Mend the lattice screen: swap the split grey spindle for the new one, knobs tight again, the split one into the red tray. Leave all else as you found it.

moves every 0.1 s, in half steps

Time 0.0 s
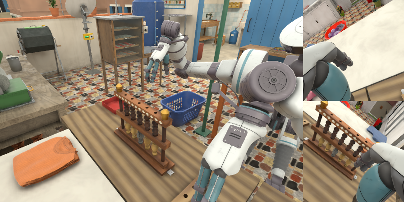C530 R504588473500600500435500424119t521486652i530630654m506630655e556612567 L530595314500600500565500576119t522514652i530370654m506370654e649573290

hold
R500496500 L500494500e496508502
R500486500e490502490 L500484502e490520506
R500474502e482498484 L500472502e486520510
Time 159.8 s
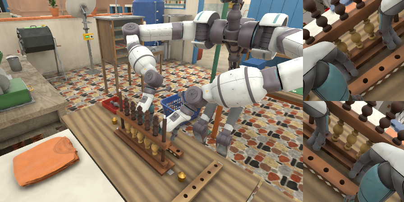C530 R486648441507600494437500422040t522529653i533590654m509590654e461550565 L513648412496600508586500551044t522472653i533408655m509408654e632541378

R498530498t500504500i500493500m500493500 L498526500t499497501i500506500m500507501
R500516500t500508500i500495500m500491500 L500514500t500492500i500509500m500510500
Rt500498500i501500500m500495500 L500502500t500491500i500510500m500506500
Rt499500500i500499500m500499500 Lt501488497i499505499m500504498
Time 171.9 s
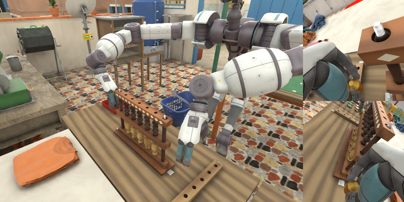C530 R439621460500600500555500416021t521536653i533579654m508577654e462549582 L524621365499600500529500596021t522463653i535421654m509422654e640525378

R500412498500462500500t503531489i498483494m500485494e495474464 L500412500500466498500t504465486i496519493m499517492e480456512
R498410498502462500500e497472460 L500408500498466498500t504467487i497518494m499516493e480456514
R500410498502460500500t502529490i498484495m499486494e497470456 L498406500498466500500t504468488i497517494m499515494e480454514
R500412500502460500500e497470454 L500412500500466498500t504469489e476454515
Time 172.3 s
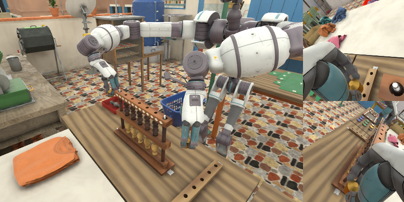C530 R439602460500600499576500435021t521536653i534578654m509578654e461543575 L524602365499600500504500600021t522463653i534420654m509422654e636515380

R500412498502462500500t502528491i497485495m499487494e499470452 L498410500500468498500t503470489m499514494e478460515
R498410498502462500500t502527491e501466448 L498408500500468498500e478458517
R502416496502462500500i497486495e503466444 L496418502500466498500i498516495e470464519
R504426492502462500500e503470442 L492428506500466500500t503471490e464466519
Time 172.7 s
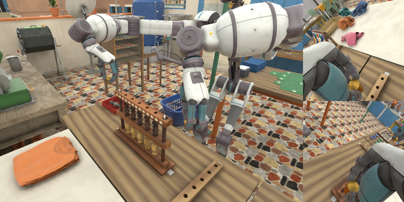C530 R439584460500600499591500459022t521536653i534578654m508577654e461536565 L524583366500600500480500598021t521463653i534420654m509422654e631507383

R510442484502462500500e504476434 L486446512500466500500
R517462474502462500500t503528490i498485494e508480434 L478462517500466498500
R523482465502462500500e510488430 L471482523500468498500
R527494459502460500500t503530490i498484495m500486494e512492426 L465492527500468498500e433490526
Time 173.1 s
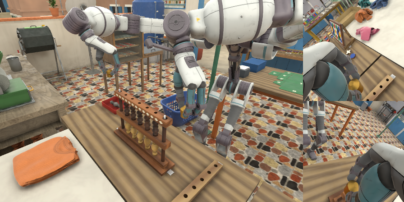C530 R442574455500600499599500486021t521536652i534578654m508577654e462532552 L519575369499600500456500590021t521463653i534420654m509422654e621503388

R531504459502460500500t503532488i497483494m500485493e514498426 L465504529500468498500e427484534
R531502457502462500500t503533488e516494428 L463500529498466500500e429474540
R531502459502462500500 L465500531498466500500e429478542
R531502459500462502500t503532488 L465502531500468500500e433490538
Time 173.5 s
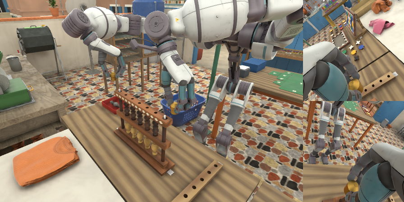C530 R449575446501600500599499516021t521536653i534578654m509577654e465532536 L512576376500600500435500576021t521463653i534420654m509422654e606499396

R529502461500466502500 L467500527500472500500e443498533
R527502465500470500500e519486446 L474502521500476500500
R521502472500476500500e517474456 L480500518500482500500
R512498484500484502500e513472474 L490500512500488500500
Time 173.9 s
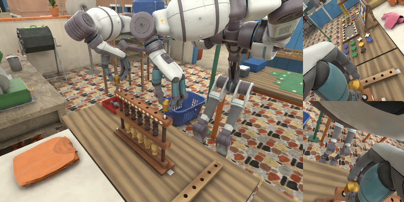C530 R454576438501600500593499538021t521536652i534578654m509577654e469529525 L506576381500600500422500563021t521463653i534420654m509422654e596500402

R508498492500492502500t503531489m499485494e508482488 L496500506500494500500
R504496498500496500500
hold
hold
